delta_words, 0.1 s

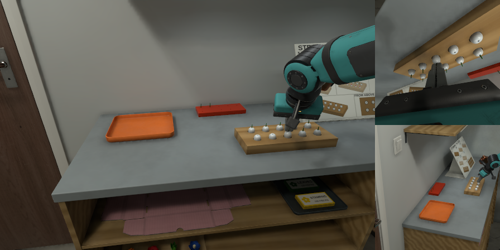R 295 300 597, 14 86 49, -96 0 28, 1. Camera 1155, -1 43 90, 100 3 0

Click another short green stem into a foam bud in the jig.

R right 1 down 2 away 1 close 1
